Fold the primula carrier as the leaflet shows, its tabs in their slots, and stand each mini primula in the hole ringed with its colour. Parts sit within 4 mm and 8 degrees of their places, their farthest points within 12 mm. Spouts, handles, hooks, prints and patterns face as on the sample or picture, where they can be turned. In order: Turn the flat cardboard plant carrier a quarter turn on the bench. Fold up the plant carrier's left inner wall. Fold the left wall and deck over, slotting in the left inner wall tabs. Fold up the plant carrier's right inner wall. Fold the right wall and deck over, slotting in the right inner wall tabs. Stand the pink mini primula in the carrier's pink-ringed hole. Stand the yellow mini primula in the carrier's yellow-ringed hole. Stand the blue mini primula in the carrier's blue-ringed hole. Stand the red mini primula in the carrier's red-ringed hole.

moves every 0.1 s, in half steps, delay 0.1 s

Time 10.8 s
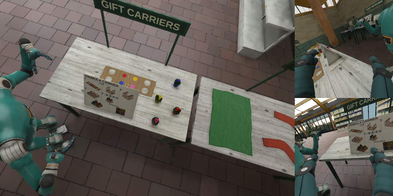C567 R391748273502515599598521495126t500425646i512574647m488574647e358803197 L330748404567509426431544443126t500575645i512426647m488426647e265806419

hold
R500494500 L500494500
R498482499e508490511 L498482499e507486499
R498466499501500498500e509480518 L498466499501500498500e509470495
R500456500e509466513 L500454500e509458495
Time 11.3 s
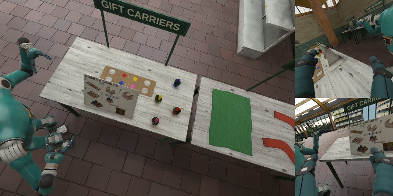C567 R391743273502515599598520495126t500425646i512574647m488574647e360800199 L330743404567509426431544443126t500575645i512426647m488426647e266803419

R500446500e514456509 L500446500e508450502
R498446499500500500500e512456508 L498448499e506450501
R499452497e506460507 L498452499e504454497
R499460497501500498500e500462509 L498458499501500498500e501458494
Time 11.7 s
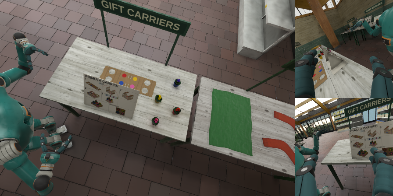C567 R391733273502515599598520495126t500425646i512574647m488574647e362793200 L330733404567509426431545443126t500575645i512426647m488426647e267794419

R500460500e498462508 L500460500e502456492
R500460500e497462507 L500462500e500456491
R500462500e495460506 L500462500e496456489
R500468500e490462506 L500466500499500502500e495456487
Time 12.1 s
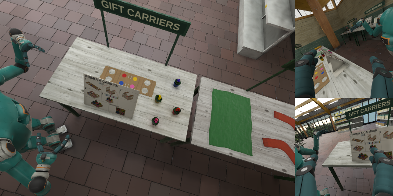C567 R391722273502514599598519495126t500425646i512574647m488574647e362782202 L329723404567508426432546443126t500575645i512426647m488426647e267782417

R502478501499500502500e485468508 L502478501e492462481
R505492503498502504500e483480508 L504496502498500504500e489476481
R504504502 L504506502e491494491
hold
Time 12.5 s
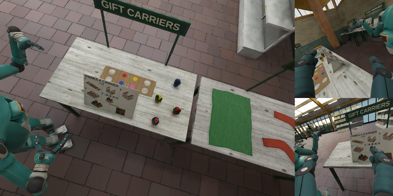C567 R391720273502515599598521495126t500425646i512574647m488574647e358778204 L330721404567509426430543443126t500575645i512426647m488426647e266777413

L500498500
hold
hold
L500498500
R500498500 L506498496501500503500
